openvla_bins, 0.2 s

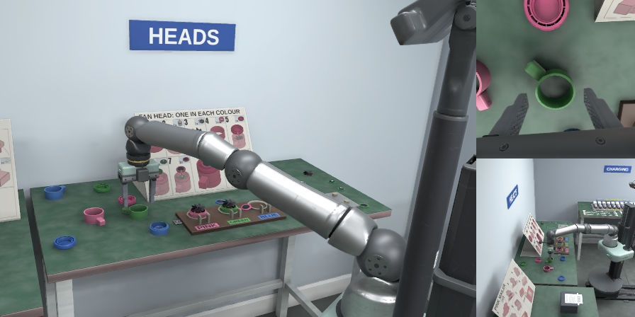R -301 126 1404, -7 94 33, 87 -11 49, 71. Base. Camera 644, 6 -94 -32

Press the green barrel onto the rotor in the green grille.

128 129 128 128 128 128 164 128 128 128
